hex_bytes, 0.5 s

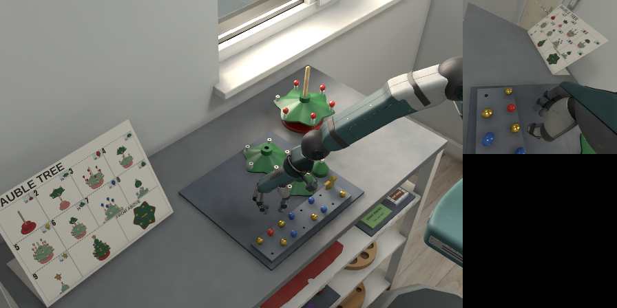R 110 1124 981, 8 99 -9, -99 9 13, 25, tips 15 27 124, 24 67 126, 6 67 125. Camera 1195, 0 68 73, 100 0 0

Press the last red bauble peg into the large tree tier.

9D683B9B0823815764BCB800800800800800800800800800
